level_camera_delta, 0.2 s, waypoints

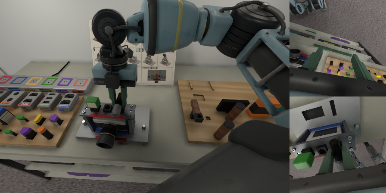R -81 296 254, -3 98 -20, 100 1 -8, 21. L -349 193 10, 0 100 0, -100 0 -3, 70. Base. Head -27 47. Camera 463, 0 73 69, 100 0 0

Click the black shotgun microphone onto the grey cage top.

R500505500500500500480 L500500500 B500500500
